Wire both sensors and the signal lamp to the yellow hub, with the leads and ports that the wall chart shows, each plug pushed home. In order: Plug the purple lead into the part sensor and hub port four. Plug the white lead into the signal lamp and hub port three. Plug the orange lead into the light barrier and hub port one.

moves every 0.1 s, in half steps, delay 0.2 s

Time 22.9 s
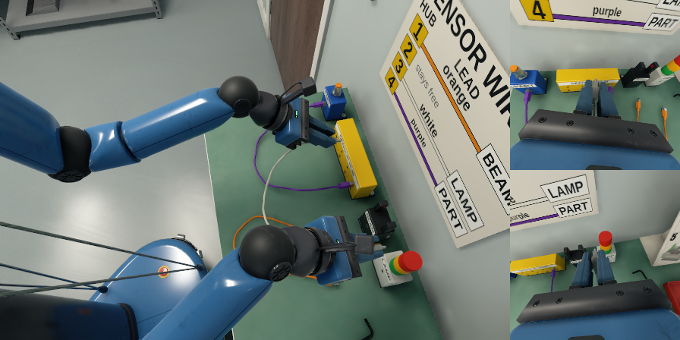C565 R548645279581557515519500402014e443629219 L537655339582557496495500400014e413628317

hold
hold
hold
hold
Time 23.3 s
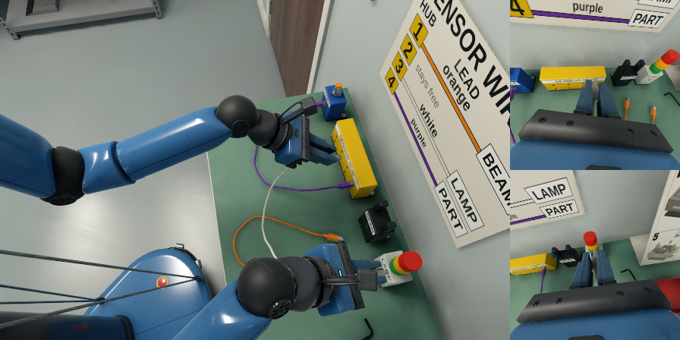C565 R548645271581557515518500402014e442629210 L536655331582557496494500400014e413628309

hold
hold
hold
hold
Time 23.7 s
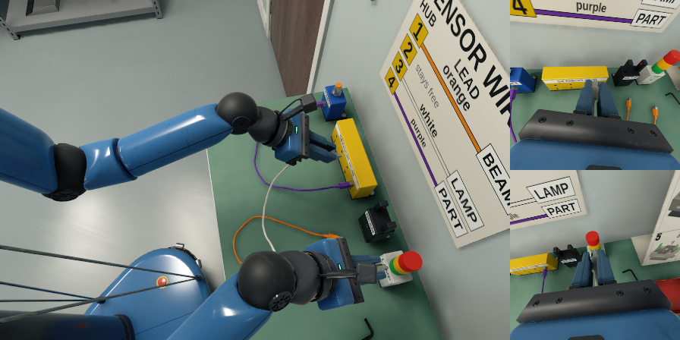C565 R548645272581557515518500402014e442629211 L536655332582557495494500400014e413628309

L499500502
hold
hold
R501510498 L502512501496496499500
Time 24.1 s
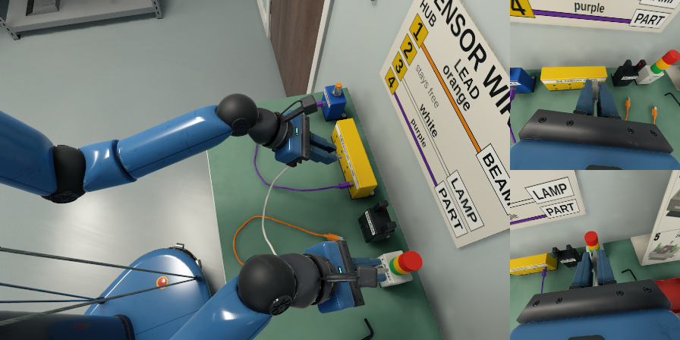C565 R548645271581557515518500402014e442629211 L536655332582557495494500400014e413628309

R504526501 L505528504492492499500
R507550504500498500500 L510550508485484501500
R510570508500496500500 L513570513481478500500
R515586507500496500500 L515580513479476499500
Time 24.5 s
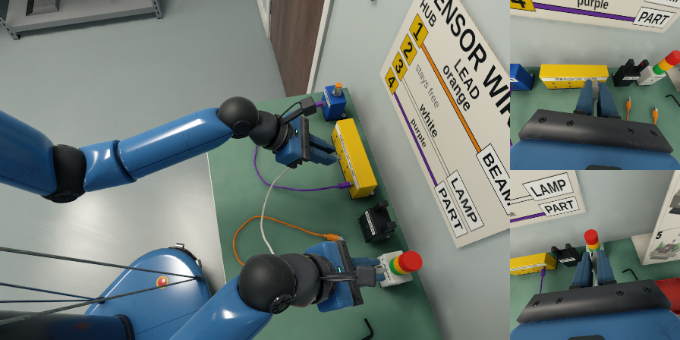C565 R548648272581557515518500402014e442629211 L537658332582557496497497400014e413628309

R515594507500496500500 L513578513477476499500
R513590506 L509558510483482501500
R511576506499496502500 L506534506489490501500
R505554504 L501516503
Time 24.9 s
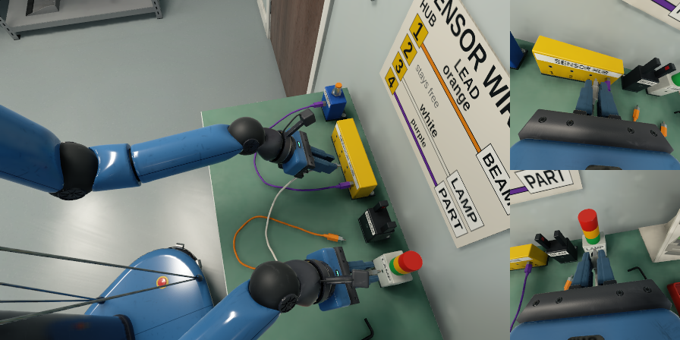C565 R551666273580557517521500402014e443629211 L540675335582557501515480403014e417627310

R501532503 L498504499500498500500
R501514503
hold
hold
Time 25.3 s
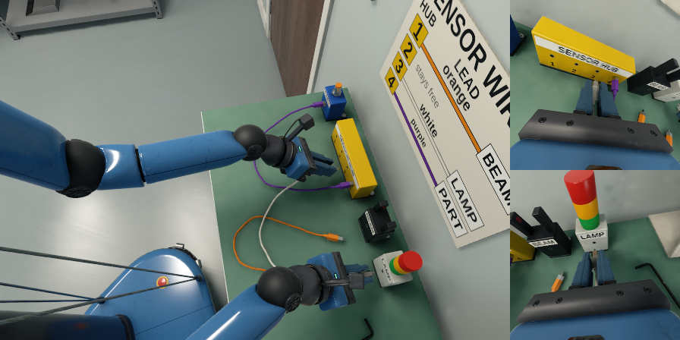C565 R553679274579558518523500403014e446628213 L541680336582557502520476405014e419626311

hold
R504500499 L506500502
R510500501 L512500502
R516500503501500498500 L518500504500502500500
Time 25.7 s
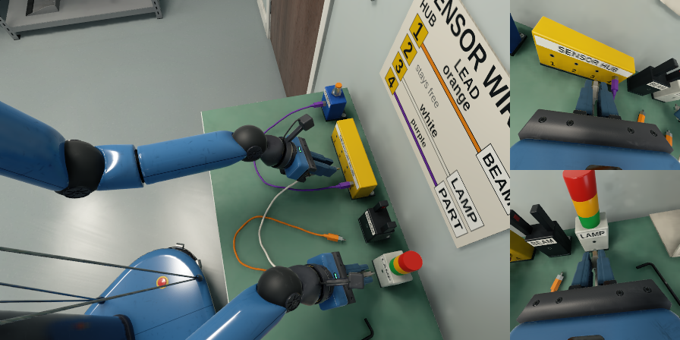C565 R553680275579558518523500403014e447628214 L541680336582557503520476405014e419626311

R520498504 L520500503
R520498504 L520500504
R518500504 L516500503
R514498503 L516498503
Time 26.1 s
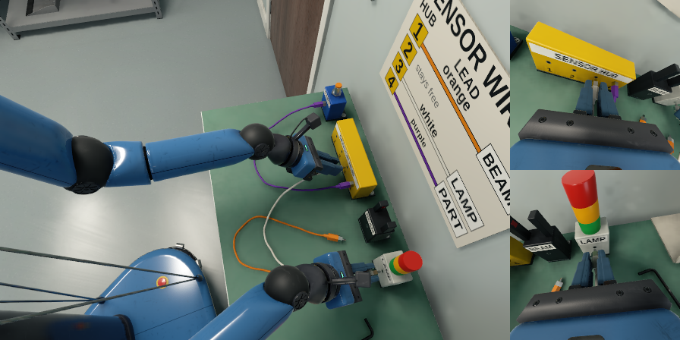C565 R557680275580557518523500403014e449627215 L545680336582557502519476405014e423625312

R516498503 L518498504500500500500
R520498504 L520498504
R521498505 L523498506
R523498506 L525498506
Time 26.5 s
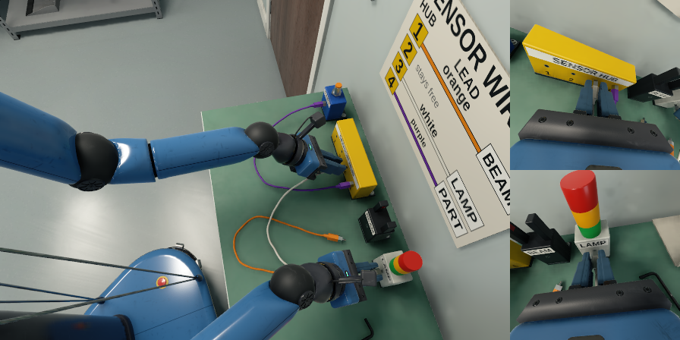C565 R558680276579558518523500403014e451627217 L547680337582558501519476405014e426624313

R527498507 L527498507
R527498507 L523498506
R523498506 L525498506
hold
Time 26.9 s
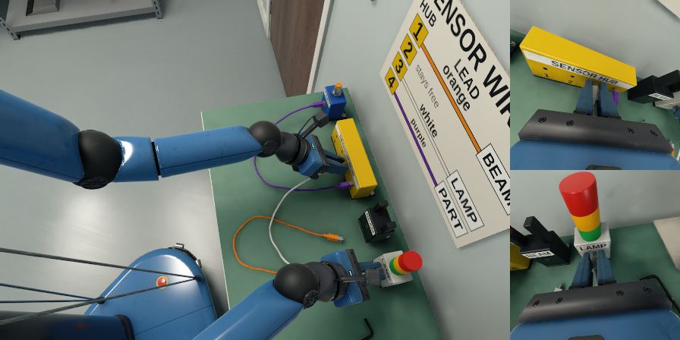C565 R560680276579559518523500403014e453626218 L548680337581558501519476405014e428623314

hold
R514498503 L515498505
R504498501 L506498502
R498498499 L500498500
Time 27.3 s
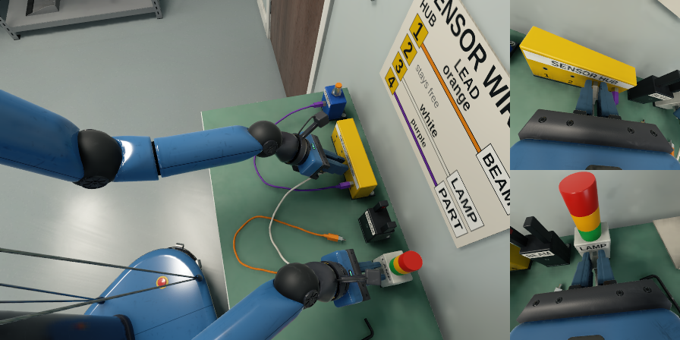C565 R560680276579559518523500403014e453626218 L548680337581558501519476405014e429623314

R496498499 L496498499
R496498499
hold
hold
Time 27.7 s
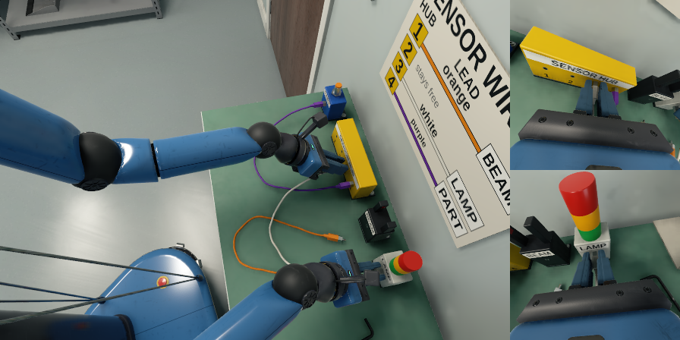C565 R560680276580558518523500403014e452627217 L548680337582557502519476405014e426624313

hold
R496498499500500500516 L496498499500500500516
hold
R496498499 L498498499
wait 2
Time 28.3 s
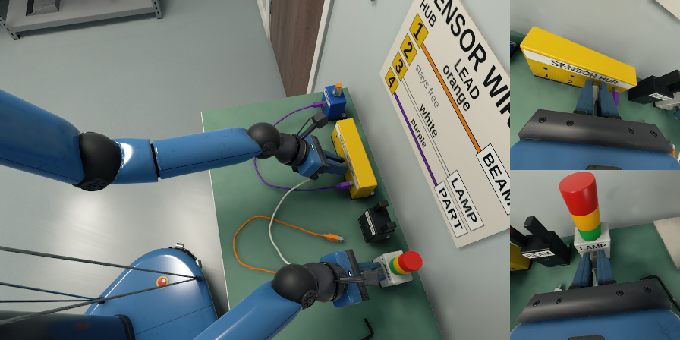C565 R560680276580557518523500403014e452627217 L548680337582557502519476405014e426624313

hold
hold
R502500501
L502500501
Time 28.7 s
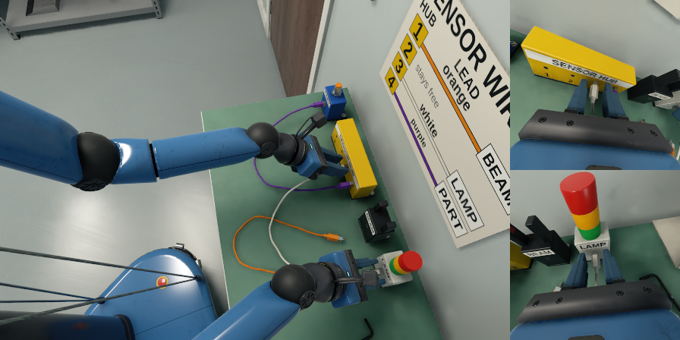C565 R559680276580557518523500403030e451627217 L547680337582557502519476405030e426624313

hold
R498496499 L500496500
R492488497 L496492501
R484478497500500500516 L489486501500500500516
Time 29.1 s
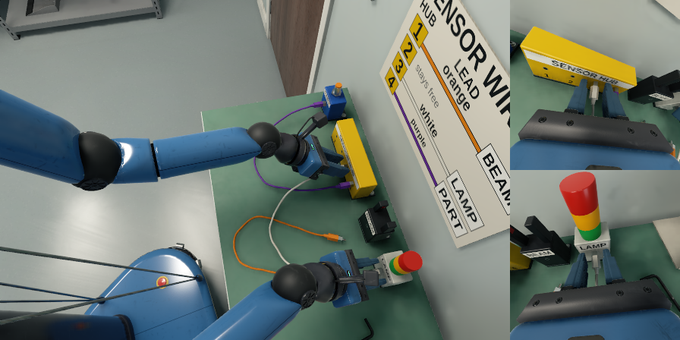C565 R559680276580557518523500403030e451627217 L548680337582557502519476405030e426624313

R473472493500506500500 L484478499500502500500
R459472490500512500500 L479474495500504500500
R439484486500522500500 L478476478504510499500
R424496483500534500500 L479482457509520499500
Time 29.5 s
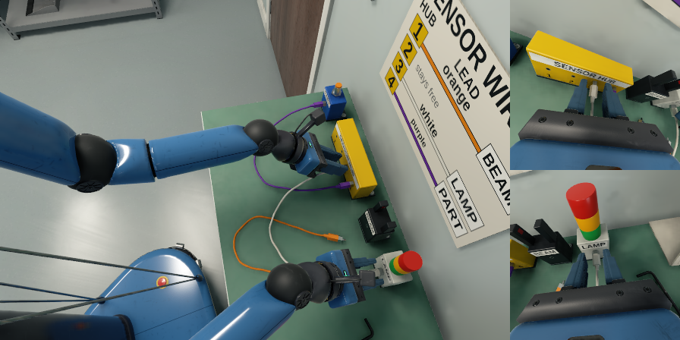C565 R556676275580558517521500402036e448628215 L546677337582557501518476405034e424625312

R420506481501540498500 L482494433512530496500
R424514481501540498500 L487506413514538496500
R442514485500532500500 L489514401516542497500
R465510490500520500500 L491516400516544495500
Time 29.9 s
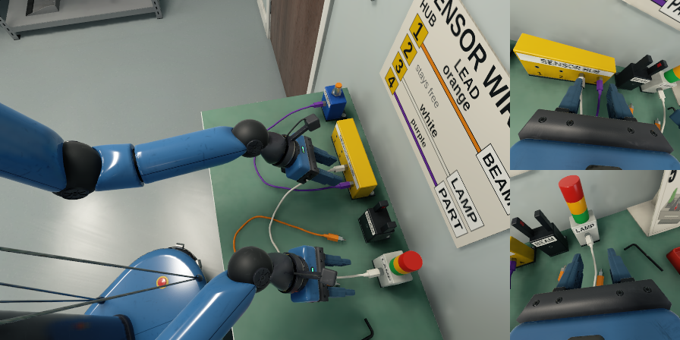C565 R540674272582557499498500400046e441629212 L541673328583556493504482402046e417627310

R484506497 L491516408516540497500
R494502498 L490512423514534496500
R498500499 L493510447509524497500
L494506466504514499500
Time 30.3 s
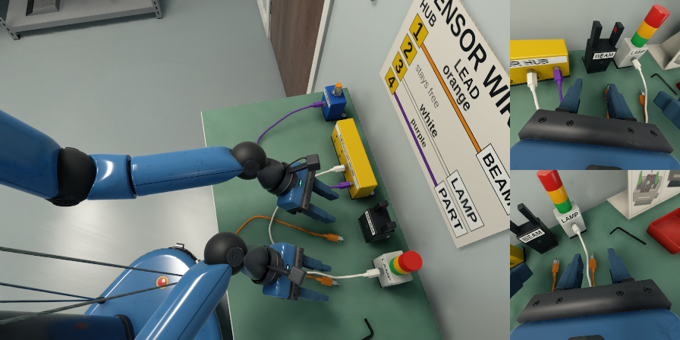C565 R531676269581557486482501402046e440629212 L539677307579556474472495404046e416627307

L497502484502508501500
L499500496
hold
hold
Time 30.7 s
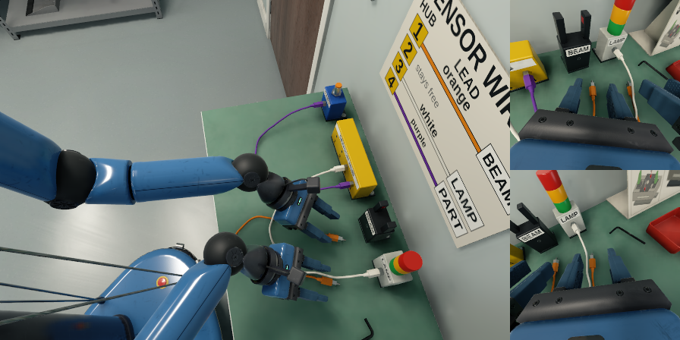C565 R531676269581557485482501402046e440629212 L537678298576557467460500408046e416627306

R501500496500502500481 L503502499500500500488
R503502492 L505506497
R503502491500498500500 L505508497500498500500
R504504489497496501500 L507512498500494500500
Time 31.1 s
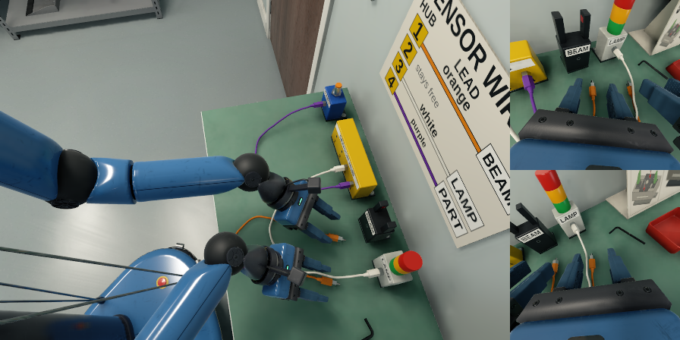C565 R531676269581557485481501402046e440629212 L538679298575557467460500408046e416627306

R509516486 L512522496500490500500
R513530485 L517534493500490500500
R516534497 L517536493500492500500
R516532508 L512530496
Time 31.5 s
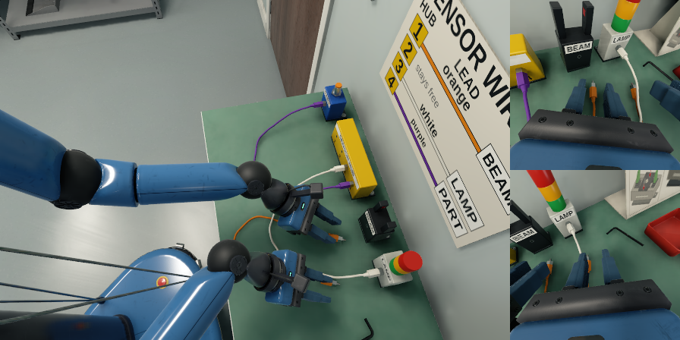C565 R533679266581557486483499401027e439629211 L540683297577557471465500407034e418627306

R512520521 L507520498499498502500
R509508530500498500500 L503512499
R504510527
R503516516
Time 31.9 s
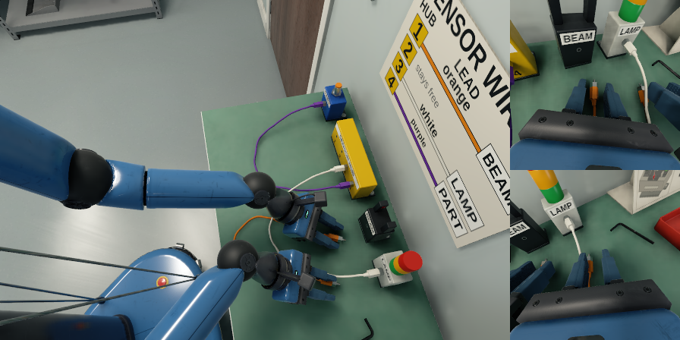C565 R536685269581557486483499401027e442628215 L543689296577557473467499405034e423625306

R502518507
R499516502 L500500500
hold
R500502500
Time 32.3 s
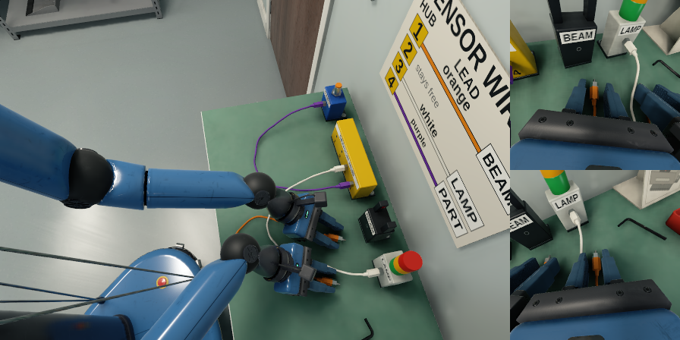C565 R537689272581557486483499401027e445627219 L543689296577557473467499405034e423625306

R500500500500500500473 L500500500500500500466
hold
hold
hold
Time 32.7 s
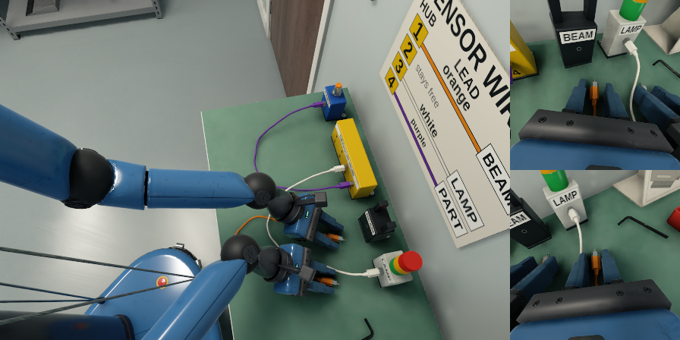C565 R537689272581557486483499401026e445627219 L543689296577557473467499405034e424625306

hold
hold
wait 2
R500494500 L500492500
R500488500 L498482499
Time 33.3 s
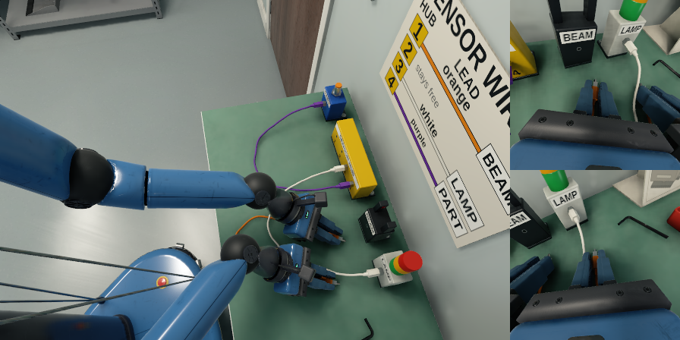C565 R537689272581557486483499401014e445627219 L543689296577557473467499405014e424625306

R500476500 L497468501
R498466499 L496452505501498498500
R495452503500498500500 L492436510500494500500
R492440506500496500500 L486426516500492500500
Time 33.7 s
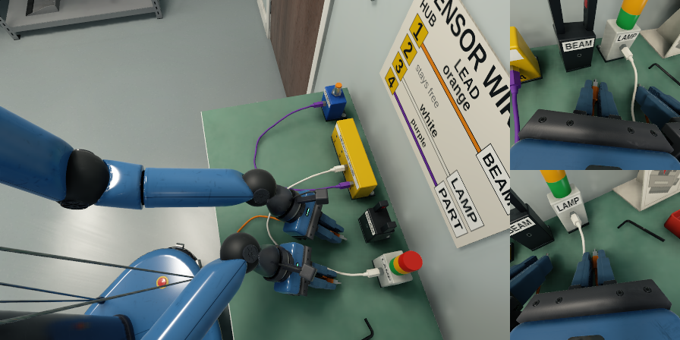C565 R537686272581557486484499401014e445628219 L542684296577557473468499405014e422626306

R489430509500494500500 L479416525500490500500
R485428512500492500500 L477414532500486500500
R486426516500490500500 L478426545500484500500
R489430520500490500500 L485442558500484500500
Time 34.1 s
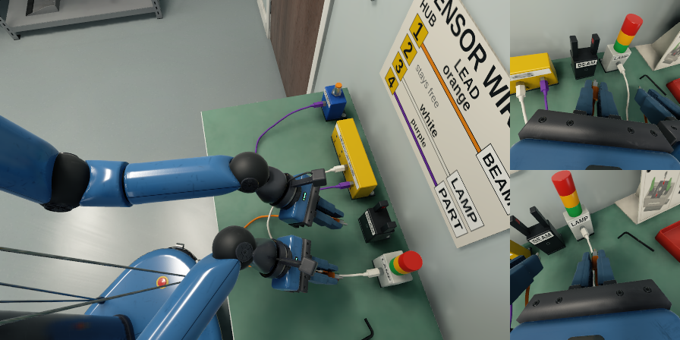C565 R535672274581558490487500401014e442628215 L539667301579557479474499403014e414628305

R503442528500490500500 L492462573500486500500
R516456539500490500500 L498480588500484500500
R532474549500488500500 L503492598500484500500
R544490557500488500500 L505498603502484501500
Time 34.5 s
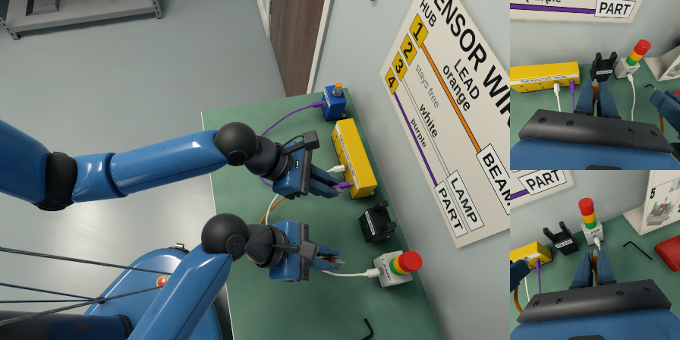C565 R534658279581558496495500400014e441629214 L536656315581557488486499401014e410629306

R546502558500488500500 L505500603502484501500
R544514553500488500500 L504504601500484500500
R534532543500488500500 L504516590500484500500
R523548533500488500500 L500534574502484501500
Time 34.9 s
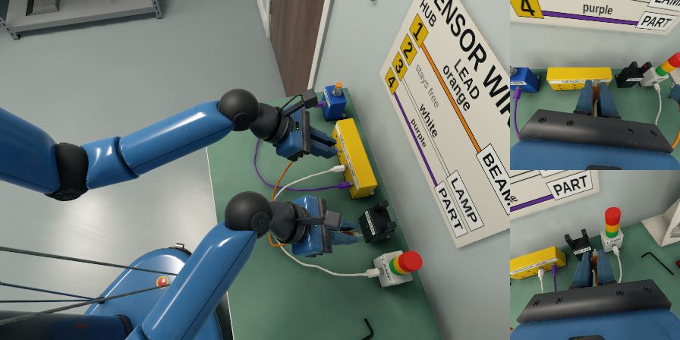C565 R543656291581558503504499400014e448626223 L537655338582557498498499400014e414628310

R512562521502488501500 L499556554502484501500
R506572513502488501500 L498574537500484500500
R502568507500490500500 L498576525500484500500
R501556504500492500500 L496570518500488500500
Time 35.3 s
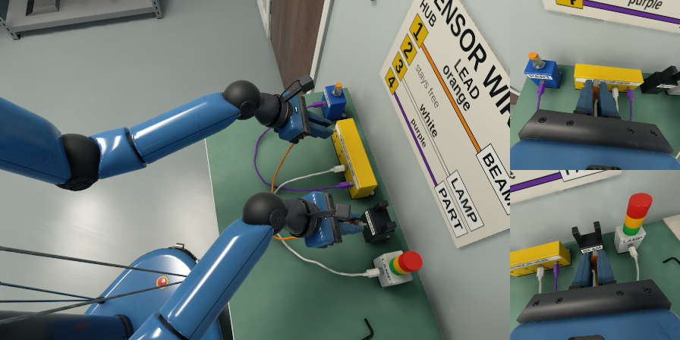C565 R548668298581558510513499401014e453624228 L538665353581558508510499401014e417626314

R499540502 L497552509500492500500
R497524501500498500500 L498532506502494501500
R497510501500498500500 L499512502
L498502499
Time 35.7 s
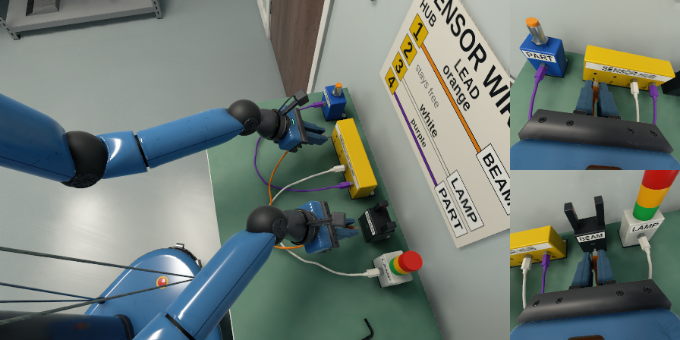C565 R549679299580558514518499402014e454623230 L537679357581557515518499402014e420626315

hold
hold
hold
hold
R506500502502498501500 L506498502497500501500
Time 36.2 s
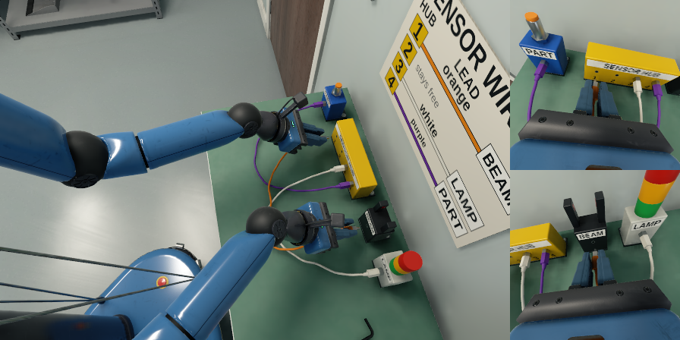C565 R548680299580558515518499402014e454623230 L537680357580558516519500402014e420626315

R512500502502494501500 L514498503
R516498503500494500500 L518500504499502502500
R518498504500494500500 L520500503
R518500504 L520498504
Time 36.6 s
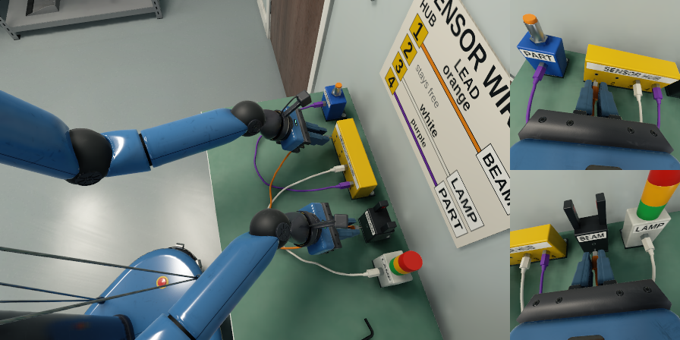C565 R550680299580558517521500402014e455623230 L539680357580558515519499402014e422625316

R518500504 L516500503
R516500503 L516498503
R518500504 L518500504
R520500504 L521500505
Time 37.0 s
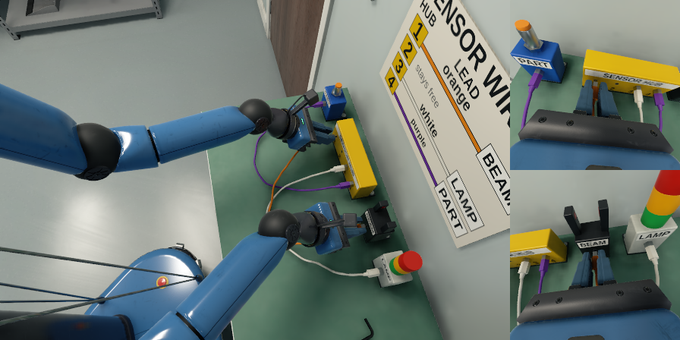C565 R553680300579558519523500403014e457622231 L542680358580559514518499402014e426623317

R521500505 L523500506
R525500506 L525500506
R527500507 L527500507
R525500506 L523500506
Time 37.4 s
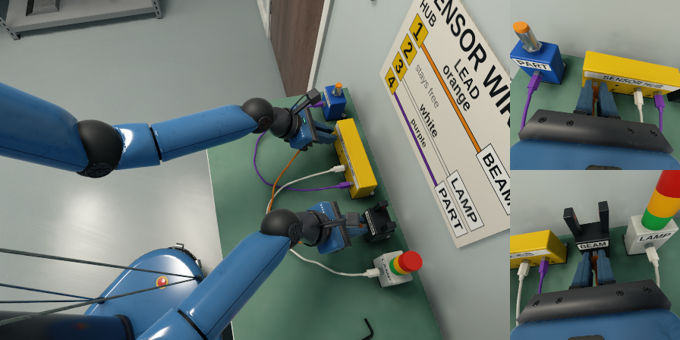C565 R554680300579559519523500403014e459621232 L543680358579560514518499402014e428622318

R525498506 L525498506
hold
hold
R514498503 L515498505
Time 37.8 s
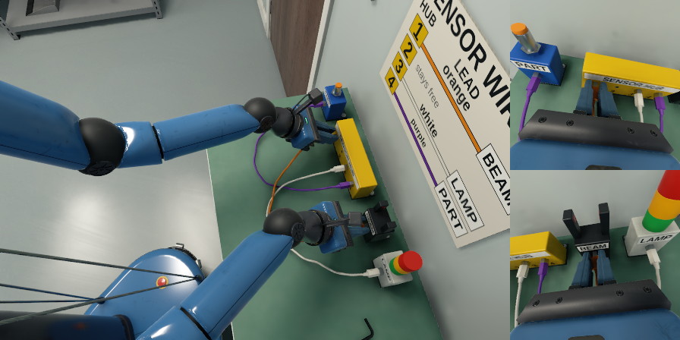C565 R555680300578559518523500403014e460620233 L544680358579560514518499402014e430621319

R506498502 L506498502
R500498500 L500498500
R496498499 L498498499
L498498499
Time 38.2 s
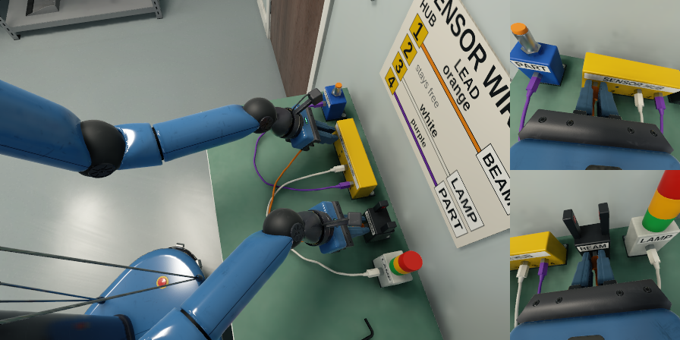C565 R555680300579559519523500403014e459621232 L544680358579559514518499402014e428622318

hold
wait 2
R497498497500500500516 L498498499500500500516
R496498499
R498498499 L498498499
